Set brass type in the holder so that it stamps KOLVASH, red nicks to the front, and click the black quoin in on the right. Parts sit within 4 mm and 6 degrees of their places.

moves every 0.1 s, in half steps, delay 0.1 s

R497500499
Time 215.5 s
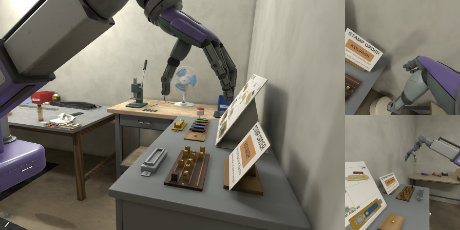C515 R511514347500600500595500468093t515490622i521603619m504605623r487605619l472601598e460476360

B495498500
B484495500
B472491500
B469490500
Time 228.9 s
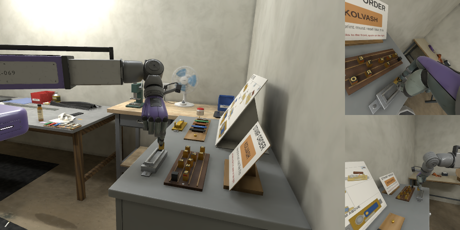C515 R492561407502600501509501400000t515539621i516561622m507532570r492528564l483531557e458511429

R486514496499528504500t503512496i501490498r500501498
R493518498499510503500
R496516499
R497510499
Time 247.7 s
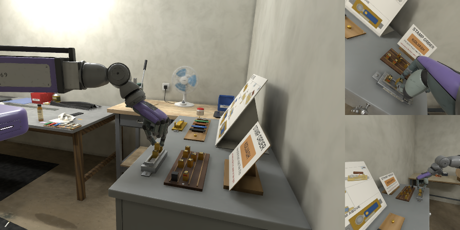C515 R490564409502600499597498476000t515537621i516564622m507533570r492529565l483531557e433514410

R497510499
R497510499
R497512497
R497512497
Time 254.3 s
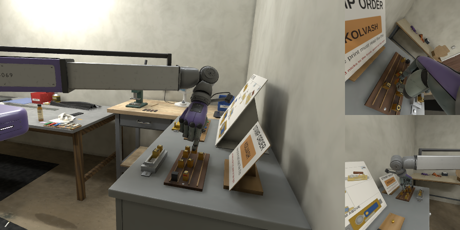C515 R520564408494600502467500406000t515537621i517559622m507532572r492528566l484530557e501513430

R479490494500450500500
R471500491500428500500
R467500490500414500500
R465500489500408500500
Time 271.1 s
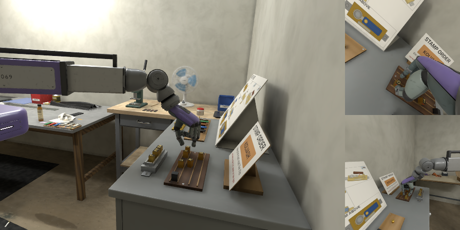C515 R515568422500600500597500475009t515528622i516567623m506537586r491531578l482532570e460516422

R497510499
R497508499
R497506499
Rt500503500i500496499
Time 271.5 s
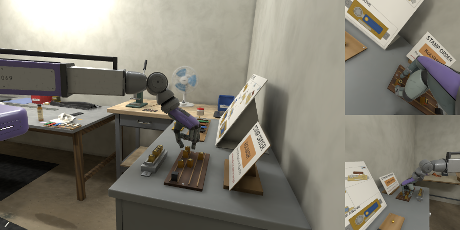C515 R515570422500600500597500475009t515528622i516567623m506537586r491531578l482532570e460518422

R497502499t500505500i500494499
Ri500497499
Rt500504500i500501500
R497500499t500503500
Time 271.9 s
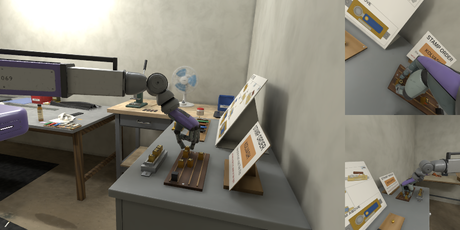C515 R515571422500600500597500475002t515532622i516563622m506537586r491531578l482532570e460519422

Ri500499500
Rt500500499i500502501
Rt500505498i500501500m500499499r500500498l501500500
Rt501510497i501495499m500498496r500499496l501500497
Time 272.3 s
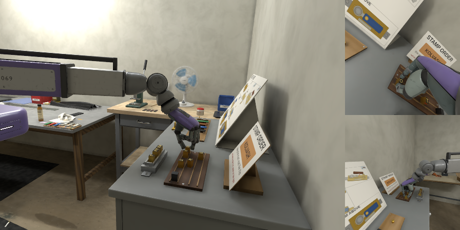C515 R515571422500600500597500475002t515534621i516565623m506537586r491531578l482532570e460519422

Rt501511496i501491498m500498496l502499496
Rt501509497m500498496r500499496
Rm500498496r500499496l502500496
Rm500499496r500499496l501500496
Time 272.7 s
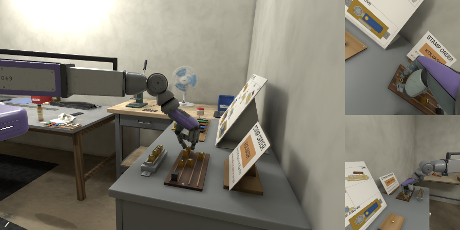C515 R515571422500600500597500475000t515538620i515565622m506534582r491530575l483531566e460519422

R497496499m501499496r500499496l501499496
R497482499m501499496r500499496l501499496
R497466499m500499496r500499496
R497456499m500499496r500499496l500500498
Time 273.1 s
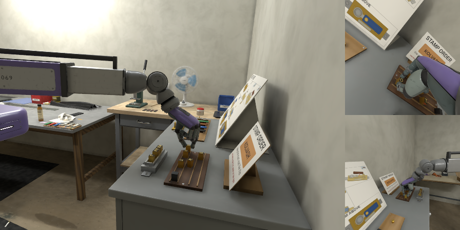C515 R515569422500600500597500475000t515538621i515564622m507533577r491529570l484530560e460518422

R494456496m500499496r500500496l500501498
R482470483m500499496r500500496
R466488467
R450498452m500500497r500500497l500500499
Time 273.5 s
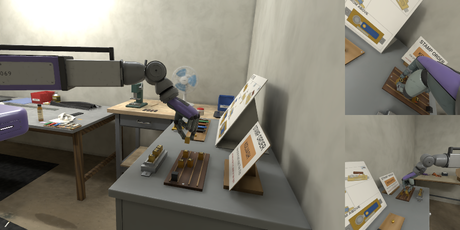C515 R513562420500600500597500475000t515538621i515564622m507532572r492528566l483531557e459511421

R440500442
R434500436
R433500434
R434498436
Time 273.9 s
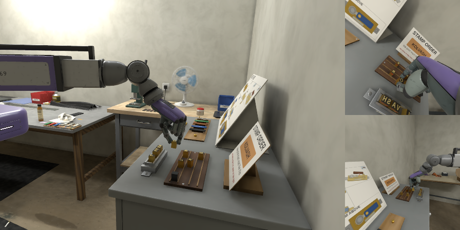C515 R501562408500600501597500475000t515538621i515564622m507532570r492528565l483531556e447511411

R436498437
R442500442
R449502450497500499500
R466506467
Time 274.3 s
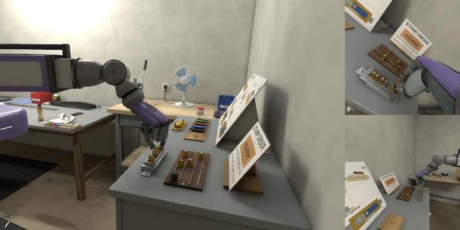C515 R489562396501600500597500475000t515538621i515564622m507532570r492528565l483531556e434511400

R482512483
R492516494
R496516499
R497510499
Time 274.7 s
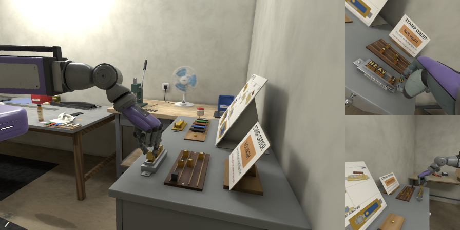C515 R485564393501600500597499475000t515538621i515564622m507532570r492528565l483531556e429513397

hold
hold
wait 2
R498500501499498498500
R499502503501494496500
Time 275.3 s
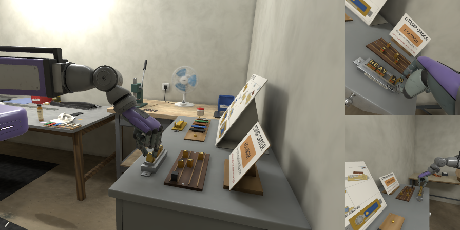C515 R485565393501600499597499475000t515538621i515564622m507532570r492528565l483531556e430514397

R498504505500494494500
R498504507
R499504509
R501504510
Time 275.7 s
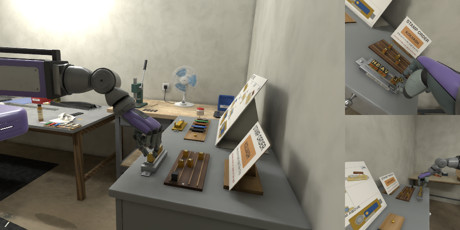C515 R486566394504600499598496478000t515538621i515564622m507532570r492528565l483531556e428516398

R499502511
R499502511
R499502511
R501504510
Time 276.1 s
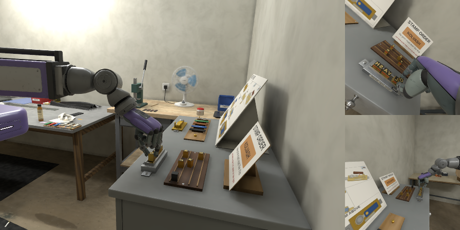C515 R486567397504600499598496478000t515538621i515564622m507532570r492528565l483531556e429516399

R501504510
R501502510t500508497r500501498
R499502511
R499502511
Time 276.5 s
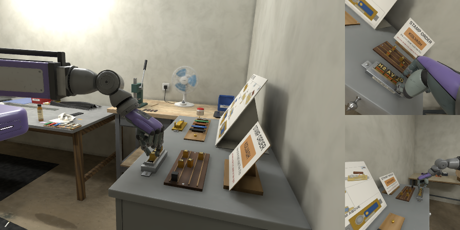C515 R487567399504600499598496478000t515538621i515564622m507532570r492529564l483531556e429517401

R501504510
R501502510
R500502506
hold
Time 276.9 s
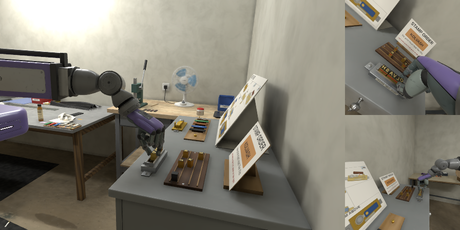C515 R488568401504600499598496478000t515538621i515564622m507532570r492529564l483531556e430518403

hold
Rt500507498r500500499
R497502499t500503499i500496499
Rt500500499i500501500r499500500
Rt500500499r499500500
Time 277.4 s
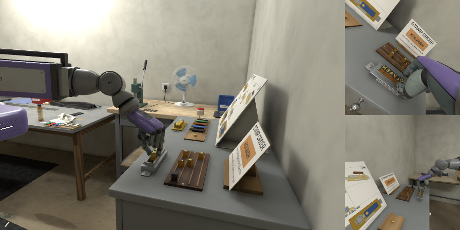C515 R488568401504600499598496478000t515537621i515564622m507532570r492529564l483531556e430518403

Rt500499500i500501500r500500499
Ri500501500r500500499
Rt500498500i500502500
R497498499t501494500i500506500m500500503r500500502l500500502
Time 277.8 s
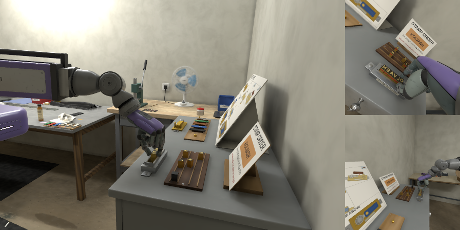C515 R488568401504600499598496478000t514536621i515566622m507532570r492529564l483531556e430518403

R497486499t501489501i500507501r500499505l500500505
R497476499t500490501m499502510r500501509l500501510
R502474499500508500500t500493501m500501507r500502508l500501506
R508482499500518500500t500501501i500497500m499504512r499503508l500502510
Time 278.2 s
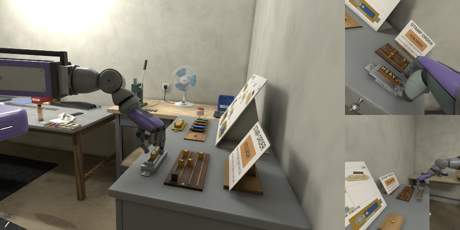C515 R488566401504600499598496478011t515526621i515573623m507532574r492529570l482531561e430516403

R519492500501540502500t500502500i499494499
R531496498501562502500t500507499i500490499m500502505r500500502l500501504
R541498497501578502500t500502500i500497500m500501502r500500501l500500502
R545500495500586500500t500503499i500497500r500500499l500500501
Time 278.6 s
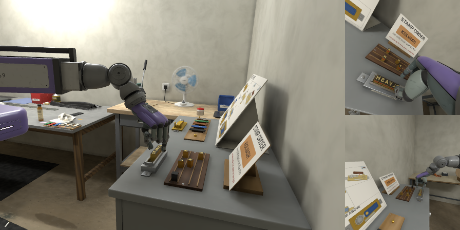C515 R492564401503600499588497453009t515527622i515567623m506536586r491531578l482532570e437514409

R545500495500590500500t501507498i501494499m500499497r500499496l501500498
R547500495501592502500t500499500i500501500m500500501r500500499l500500501
R547498497501590502500
R547498495501590502500r500500501
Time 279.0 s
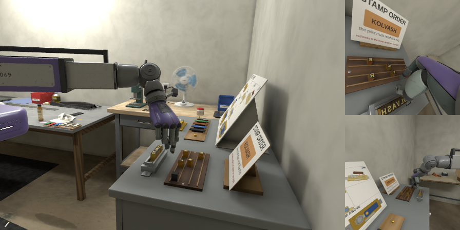C515 R501564400501600499543499410002t516532620i516563622m506536585r491531577l482532569e458513420

R545500495501590502500t500498501
R543502496501586502500
R539504495501574502500
R530510496501558502500
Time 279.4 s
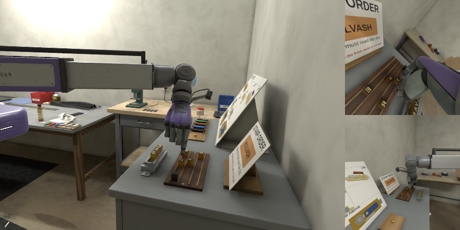C515 R511564400500600500481500402009t515528622i515567623m506536587r491531578l482532570e485513424

R516514497500536500500
R506514498502516499500
hold
R497504499
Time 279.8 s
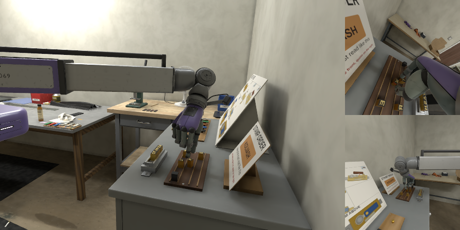C515 R516566399500600500454500411009t515528622i515567623m506536587r491531578l482532570e498514423

hold
hold
hold
R499500496
R500502494
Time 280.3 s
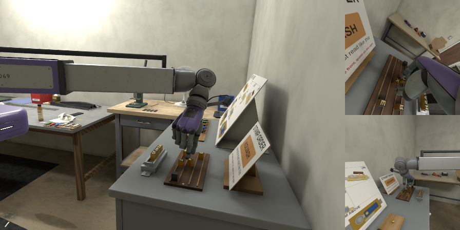C515 R516567399500600500454500411009t515528622i515567623m506536587r491531578l482532570e498515422

R501506491
R500508494
R499510496
R497510497
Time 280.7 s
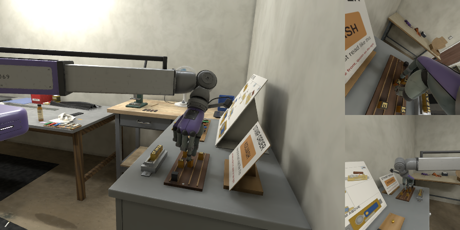C515 R516568398500600500454500411009t515528622i515567623m506536587r491531578l482532570e498516421

R497512499
R497510499
hold
R497502499t500504500i500499500
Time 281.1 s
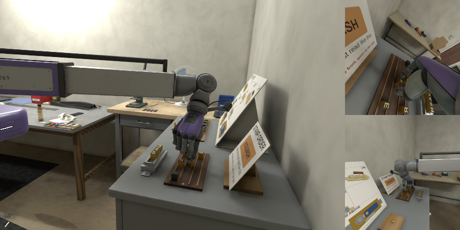C515 R516571398500600500454500411009t515528622i515567623m506536587r491531578l482532570e498518421

Rt500506500i500497500
R497502499
Rt500504500i500496500
Ri501496499
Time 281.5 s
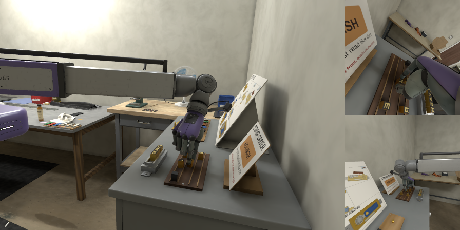C515 R516571398500600500454500411002t515533622i515565623m506536587r491531578l482532570e498518421

Rt500503499m500500499l501501500
Rt501508497i501492499m500499496r500499496l501500498
Rt501512495i501489498m500498496l502499496
Rm500498496r500499496
